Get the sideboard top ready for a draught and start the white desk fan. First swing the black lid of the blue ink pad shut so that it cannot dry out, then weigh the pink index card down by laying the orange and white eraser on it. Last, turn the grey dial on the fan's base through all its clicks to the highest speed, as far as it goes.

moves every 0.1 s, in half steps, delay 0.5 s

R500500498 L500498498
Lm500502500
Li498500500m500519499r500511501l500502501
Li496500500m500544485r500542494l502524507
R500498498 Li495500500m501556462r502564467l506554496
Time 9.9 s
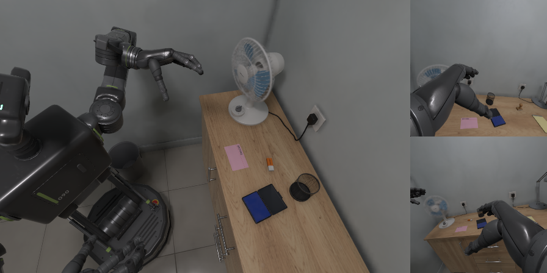C555 R451619270526552582594469490096t515488623i521606624m504606625r487607622l472604602e386673211 L483596364561552441421541455096t515512623i521394624m504394625r487393622l472396602e418618450

Lm502543456r503553448l507562468
Li498500500m502519467r502525453l504539454
Lr501504475l501513464
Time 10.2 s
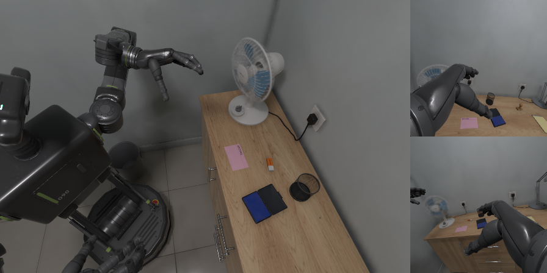C555 R451620270526552582594469490096t515488623i521606624m504606625r487607622l472604602e386673211 L483596364561552441421541455096t515512623i521394624m504395625r487393622l472396602e418618450

Lm501501493l501500485
Lm500500496r500500498l501500497
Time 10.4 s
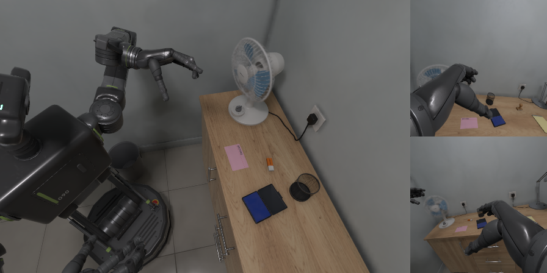C555 R451620270526552582595469490096t515488623i521606624m504606625r487607622l472604602e386673211 L483596364561552440421541455087t515512623i518395624m504426618r487420621l473409608e418618450

R511508502500502500500 L512508491500500510500r500500498l501500498
R528522506498504500500 L533522482497502525500
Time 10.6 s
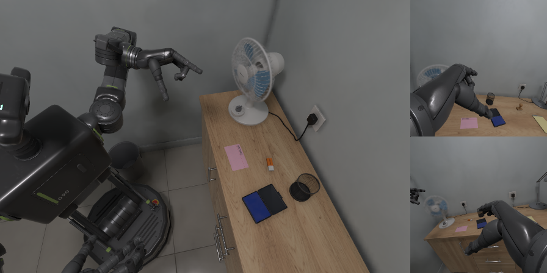C555 R451619270526552582595469490096t515488623i521606624m504606625r487607622l472604602e386673211 L483596364561552440421541455072t515512623i516396624m505455586r490460582l478458588e418618450

R551538509498508502500 L555538471496504538500l500500498
R568550511497512503500 L573552461497504540500l500500498
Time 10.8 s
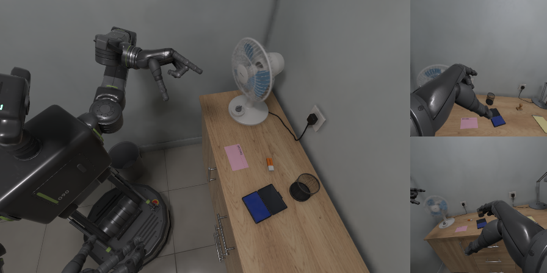C555 R451619270526552582595469490096t515488623i521606624m504606625r487607622l472604602e386673211 L483596364561552441421541455072t515512623i516395624m506456578r490460568l478461564e418618450

R575554516497514503500 L583560457497504540500
R576556518497514503500 L583562457497504540500
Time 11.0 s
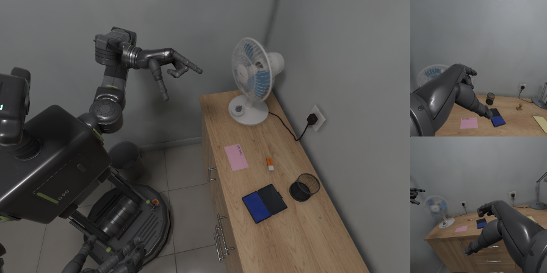C555 R451619270526552582594469490096t515488623i521606624m504606625r487607622l472604602e386673211 L483596364561553441421541455072t515512623i516395624m506456575r490460568l479461563e418618450

R576558518497514503500 L581564459495502540500
R573558516497514503500 L581564459497502540500
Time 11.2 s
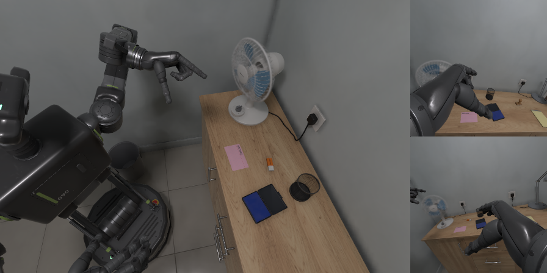C555 R455622271527552581594469488096t515488623i521606624m504606625r487607622l472604602e386673212 L487599362554558439416531455072t515512623i516395624m506456575r490460566l479461562e420615449

R573558516497514503500e529524539 L581564457497502540500
R574558518497514503500 L579566458497504540500
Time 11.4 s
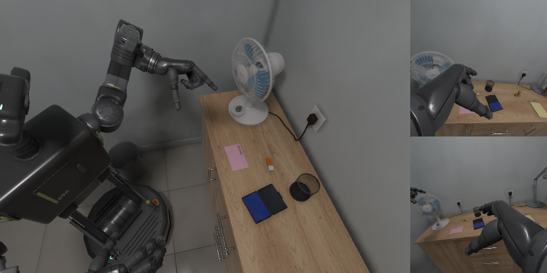C555 R462628273530554579594470485096t515488623i521606624m504606625r487607622l472604602e388676214 L495605358544565438412518456072t515512623i516395624m506456575r490460566l479461561e426611447

R574558518496514501500 L579568458495504540500
R572556519496514501500 L577568460495504540500
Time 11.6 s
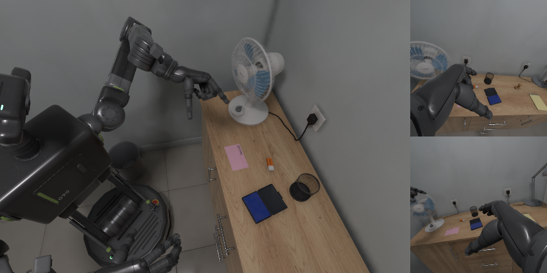C555 R470634275533555577594471481096t515488623i521606624m504606625r487607622l472604602e390678217 L503612354534569436410505457072t515512623i516395624m506456575r490460566l479461560e433607444

R570556519497514503500e522494516 L575568461497502531500
R570556521497514503500e520474496 L573568461498500517500
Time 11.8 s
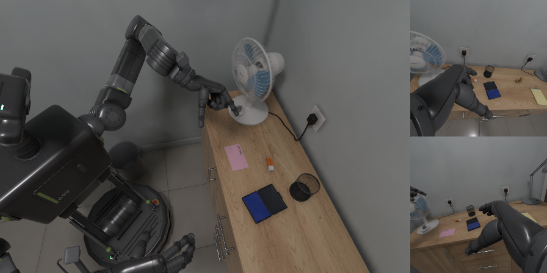C555 R478640277536557574593472477096t515488623i521606624m504606625r487607622l472604602e393680220 L511619350523572435410491458072t515512623i516395624m506456575r490460566l479461560e441604440

R572556519496514501500e522462489 L569568460499500506500
R570558519496514501500e529466500 L567570460
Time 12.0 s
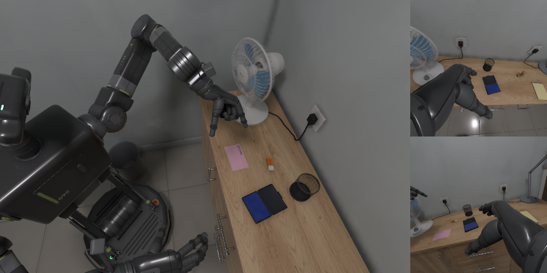C555 R486646279538558572592473473096t515488623i521606624m504606625r487607622l472604602e396682224 L519626346511574434412477459072t515512623i516395624m506456575r490460566l479461560e448601435

R570556519497514503500 L567572462
R570556519497514503500 L566574465
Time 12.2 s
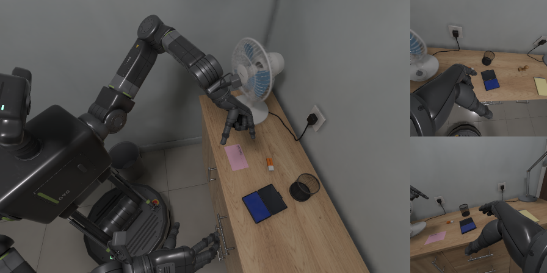C555 R494652281541559569591473469096t515488623i521606624m504606625r487607622l472604602e398684228 L527634342500574432415464461072t515512623i516395624m506456575r490460566l479461560e456599429

R570558521497514503500 L562576466
R570558521496514501500 L560578464
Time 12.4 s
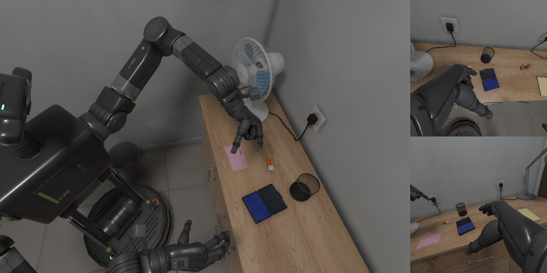C555 R502659283544561566590473465096t515488623i521606624m504606625r487607622l472604602e400682228 L535641338496573432417459461072t515512623i516395624m506456575r490460566l479461560e462597423

R568560522496514501500 L558582465
R568562522497514503500e542484552 L554586467
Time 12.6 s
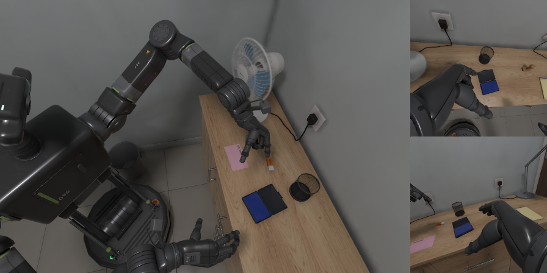C555 R507663285546562564589473462096t515488623i521606624m504606625r487607622l472604602e403678227 L540647335495573432418458461072t515512623i516395624m506456575r490460566l479461560e468597417

R567564524497514503500e547464545 L547588471
R564560523495514503500e549456546 L539592475
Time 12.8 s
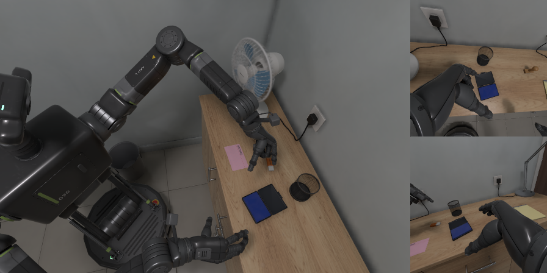C555 R517671287548563561587474458096t515488623i521606624m504606625r487607622l472604602e407678232 L549658331495573432418458461072t515512623i516395624m506456575r490460566l479461560e473598411

R556556520496512501500e545462554 L529586481
R547546516496512501500e538464553 L516574488
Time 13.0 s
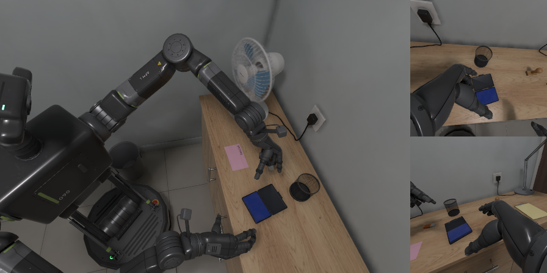C555 R524677290550565557585474454096t515488623i521606624m504606625r487607622l472604602e411679238 L555666328495573432418458461072t515512623i516395624m506456575r490460566l479461560e479600405

R529528510e529466539 L507546492
R511512504e517476521 L499522494
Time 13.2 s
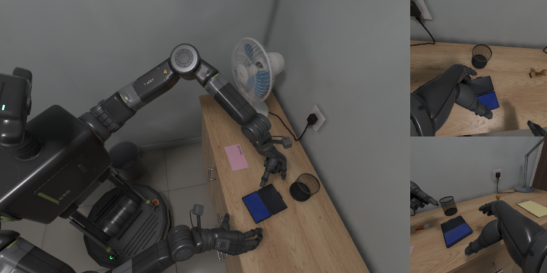C555 R530683292552566555584475452096t515488623i521606624m504606625r487607622l472604602e415678243 L560673326495573432418458461072t515512623i516395624m506456575r490460566l479461560e484604398

R502500498500502500500e508486508
R498498498 L496498499500500498500
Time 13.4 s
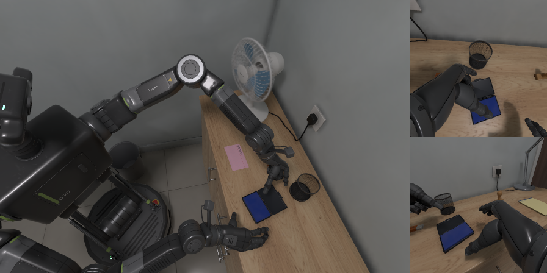C555 R538691295553568551582475448096t515488623i521606624m504606625r487607622l472604602e420674248 L565686323495573432418458461072t515512623i516395624m506456575r490460566l479461560e488610393

hold
hold
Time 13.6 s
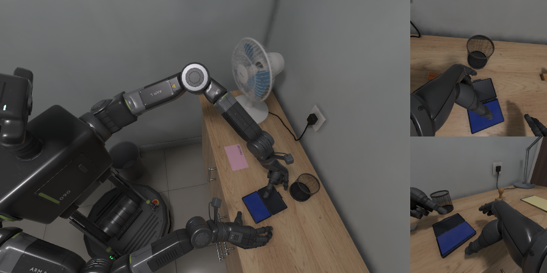C555 R542695296555568549580474446096t515488623i521606624m504606625r487607622l472604602e423670253 L567692322495573432418459461072t515512623i516395624m506456575r490460566l479461560e490614390

hold
hold
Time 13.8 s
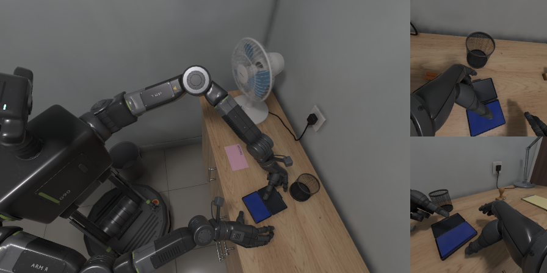C555 R544697296555568548579474445096t515488623i521606624m504606625r487607622l472604602e425668255 L567695322496573432417459461072t515512623i516395624m506456575r490460566l479461560e491616389

hold
R496494499 L496494499
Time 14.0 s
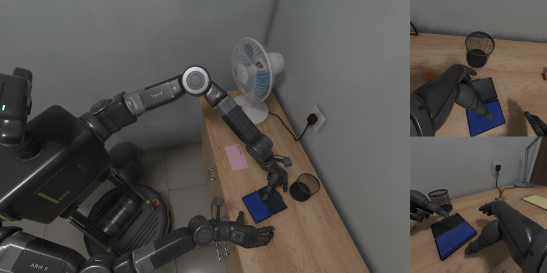C555 R544697296555568547579474445096t515488623i521606624m504606625r487607622l472604602e425667255 L567695322496573432417459461072t515512623i516395624m506456575r490460566l479461560e491616388

R494494499 L494492499
R494494499
hold
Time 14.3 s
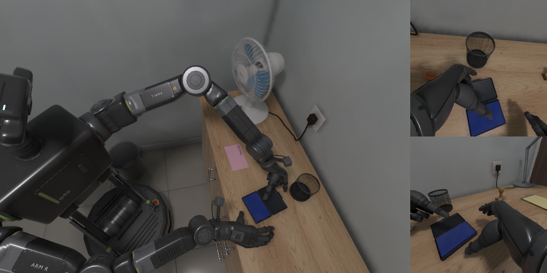C555 R544697297555568547579474445096t515488623i521606624m504606625r487607622l472604602e425667255 L567695322496573432417459461072t515512623i516395624m506456575r490460566l479461560e491616389

hold
R513512503e512490528 L500512498
R526526508500502500500e522482552 L499528496
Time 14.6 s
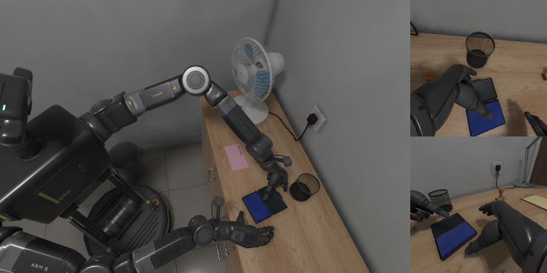C555 R544697296555568547579474445096t515488623i521606624m504606625r487607622l472604602e425667255 L567695322496573432417459461072t515512623i516395624m506456575r490460566l479461560e491616389

R527526512e524480560 L497532495
R518516508e515484550 L491522496
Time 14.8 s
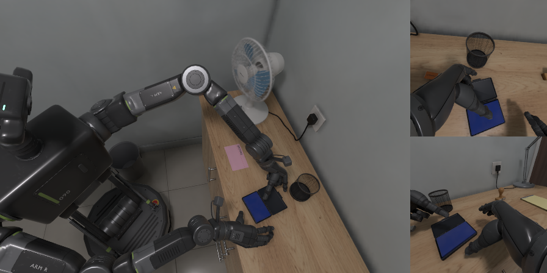C555 R544697297555568547579474445096t515488623i521606624m504606625r487607622l472604602e425667255 L567695322496573432417459461072t515512623i516395624m506456575r490460566l479461560e491615389

R507504505 L480508492
L473500490
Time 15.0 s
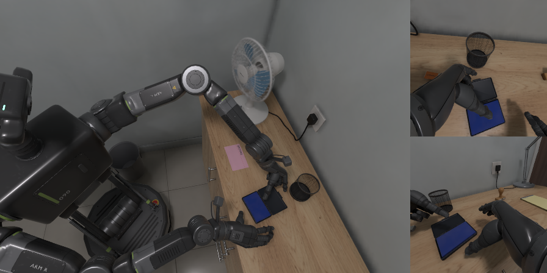C555 R544697296555568547579474445096t515488623i521606624m504606625r487607622l472604602e425667255 L567695322496573432417459461072t515512623i516395624m506456575r490460566l479461560e491615389

L477494491i499501500
L488486494
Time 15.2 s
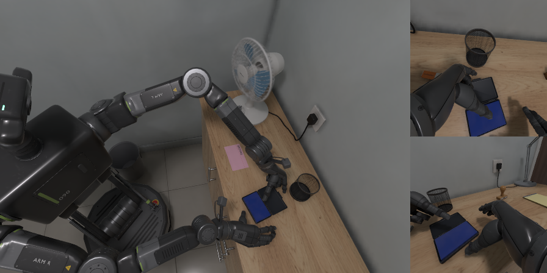C555 R547701298556569547579474444096t515488623i521606624m504606625r487607622l472604602e427666259 L567699321496573432417459461072t515512623i516395624m506456575r490460566l479461560e492617388

L493474497i499501500
L491462498
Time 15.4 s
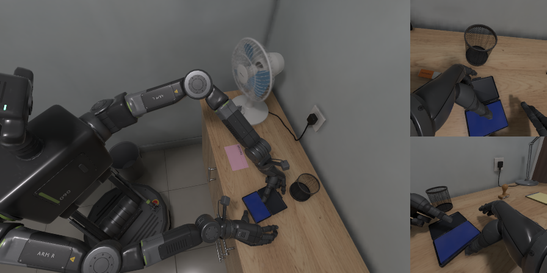C555 R550702299556568547579474444096t515488623i521606624m504606625r487607622l472604602e429664264 L566701321496573432417459462072t515512623i516394624m506456575r490460566l479461560e492618387

L485452497i499502501
L480446492
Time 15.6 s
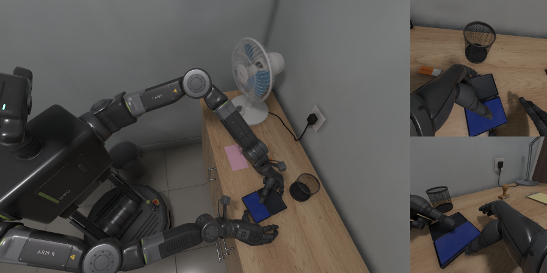C555 R550702299556568547579474444096t515488623i521606624m504606625r487607622l472604602e429664265 L564701320496573432417460461073t515512623i516394624m506456575r490460566l479461560e492616386

L470448486i499503501
L461454482i499504501
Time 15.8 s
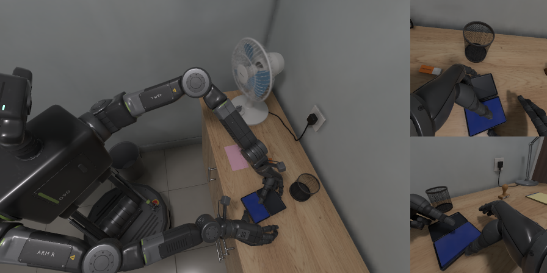C555 R550702299556568547579474444096t515487623i521606624m504606625r487607622l472604602e429664265 L563699319496573432417460461073t515512623i515393623m506456575r490460566l479461560e491614386

Rt501502501 L450464478
L446472477i500503501e487476507
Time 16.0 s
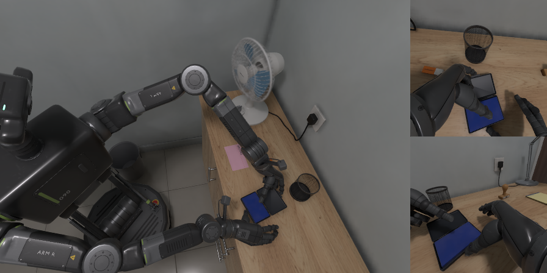C555 R550702299556569547579474444096t515487623i521606624m504606625r487607622l472604602e429664265 L563695319496573432417459461073t515512623i515393623m506456575r490460566l479461560e491613387

L443480476i501500500e491492516
R495496497 L441488476i501499500e497504521
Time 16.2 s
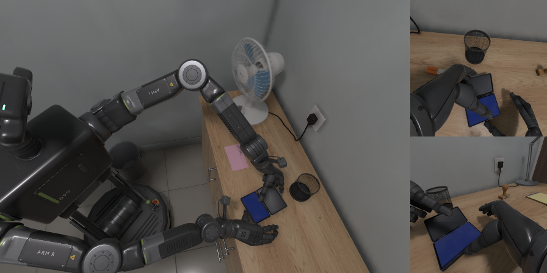C555 R550702299556569547579474444096t515487623i521606624m504606625r487607622l472604602e429664265 L561690319496573432417460461073t515512623i515393623m506456575r490460566l479461560e489609388

R486486483 L441500474i501498500e499506515
R472474467500498498500t500499500e487492433 L443508474i500499500e500502502
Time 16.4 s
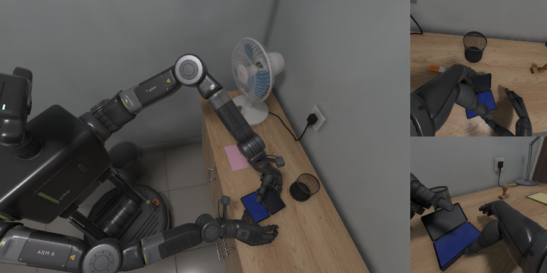C555 R550702299556569547579474444096t515487623i521606624m504606625r487607622l472604602e429664265 L557686317496573432417460461072t515512623i514395624m506456575r490460566l479461560e487605388

R450462452502496500500e473492395 L445522475e505508497
R429454446502496500500e457492381 L452528478500502500500e510518498
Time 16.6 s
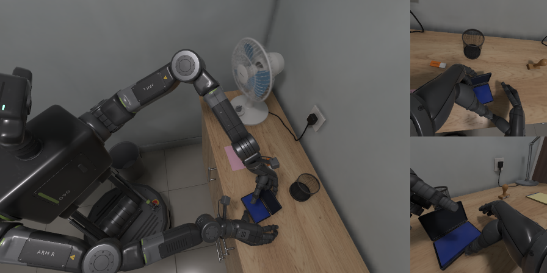C555 R550702299556569547579474444096t515488623i521606624m504606625r487607622l472604602e429664265 L553684315496573432417460461071t515512623i514396624m506456575r490460566l479461560e486601389

R413452450500496500500 L462534484e512522497
R405454460500494500500e438498395 L469534489
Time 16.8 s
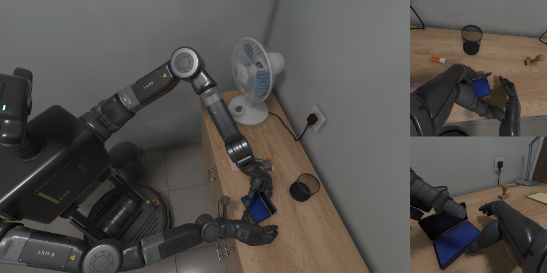C555 R549702298556569547579474444096t515489623i521606624m504606625r487607622l472604602e429664265 L546683312496573432417460461072t515512623i515395624m506456575r490460566l479461560e485601391

R402458466500488500500e434496404 L478532493
R403462468500484502500 L485526495
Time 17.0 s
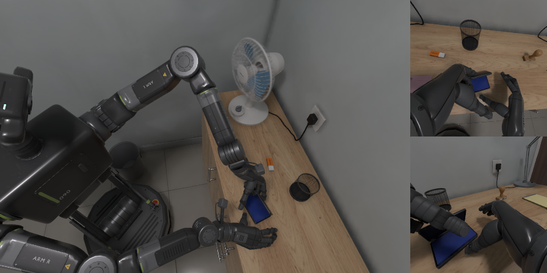C555 R546699294556568547579474445096t515488623i521606624m504606625r487607622l472604602e428663258 L540684309496573432417460461072t515512623i515395624m506456575r490460566l479461560e485601391

R421470475500476502500 L489524496
R441478484500472502500 L491518496
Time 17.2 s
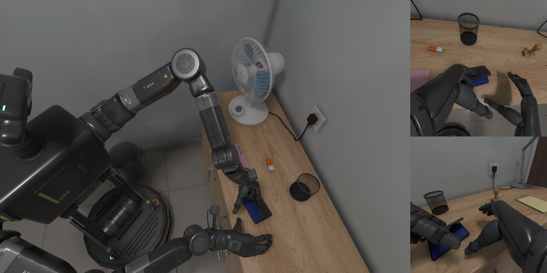C555 R539694289556568548579474445096t515488623i521606624m504606625r487607622l472604602e424663246 L536688307496573432417460462072t515512623i515395624m506456575r490460566l479461560e486603391

R468488493500480500500 L496512499
R487494497
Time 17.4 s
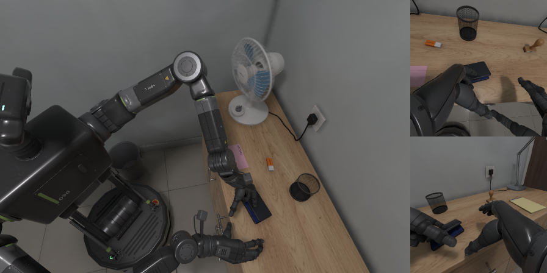C555 R529690285555568549580474447096t515488623i521606624m504606625r487607622l472604602e417663235 L533692306496573432417459462072t515512623i515395624m506456575r490460566l479461560e487605390

hold
hold
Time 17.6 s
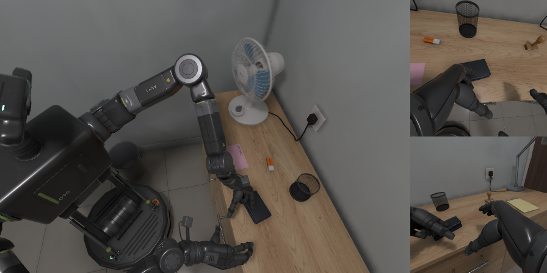C555 R520686281551568552584474452096t515488623i521606624m504606625r487607622l472604602e411662225 L532694305496573432417459462072t515512623i515395624m506456575r490460566l479461560e488606389

Li499499499
Li499498499
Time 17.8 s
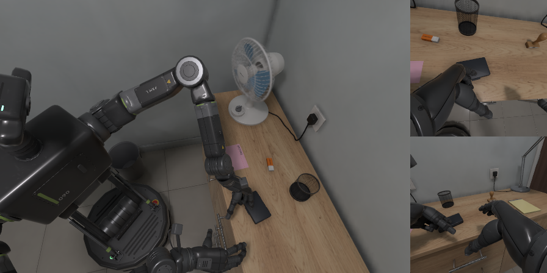C555 R515685280546568556588474460096t515488623i521606624m504606625r487607622l472604602e406658219 L531696305496573432417460462072t515512623i515395624m506456575r490460566l479461560e488607389

L498498500500498502500
L500484508504492501500i499497499e498500509
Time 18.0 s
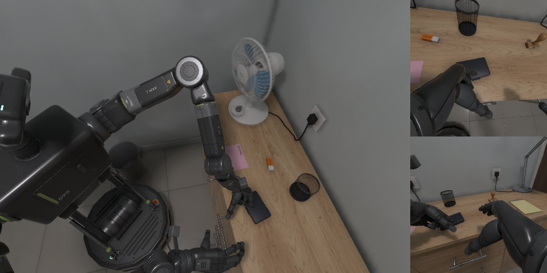C555 R514685280545568557588474461096t515488623i521606624m504606625r487607622l472604602e405656218 L531696305496573432417460462072t515512623i516395624m506456575r490460566l479461560e488608388

L504470520508482498500i499496499e496500517
L516460535509472496500i500497499
L526462552511466495500i500499500
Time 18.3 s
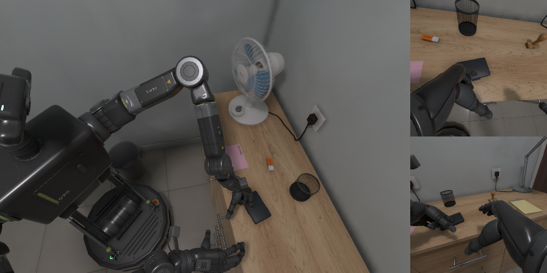C555 R514685280545568557589474461096t515488623i521606624m504606625r487607622l472604602e405656218 L532696305496573432417460462071t515512623i516396624m506456575r490460566l479461560e488608388

R496496499 L530472561513464495500
L533480564515464495500
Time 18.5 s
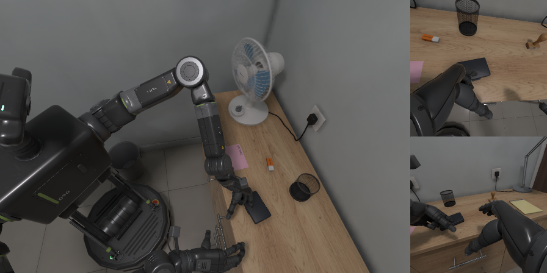C555 R514685280545568557589474461096t515488623i521606624m504606625r487607622l472604602e405656218 L532696305497573432417460461071t515512623i515397625m506456575r490460566l479461560e488608388

L535486564515464495500e499502506
L537488564515462495500e504512507
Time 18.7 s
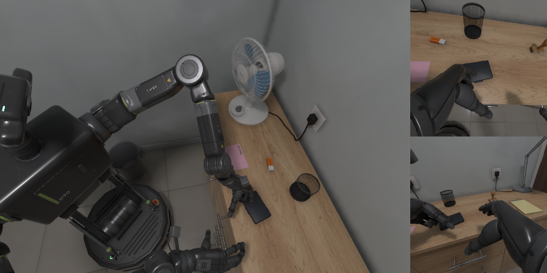C555 R514685280545568557589474461096t515488623i521606624m504606625r487607622l472604602e405656218 L533693308502575434420462453072t515512623i515395624m506456575r490460566l479461560e488608390

L537492564515462495500
L534496562515464495500
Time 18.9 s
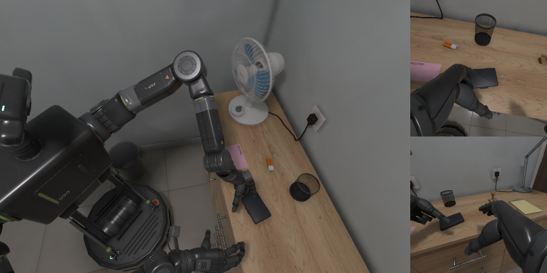C555 R514685280545568557589474461096t515488623i521606624m504606625r487607622l472604602e405656218 L536690314511578438426465442072t515512623i515394624m506456575r490460566l479461560e487606392

L534496562515464495500
L535500564515462495500
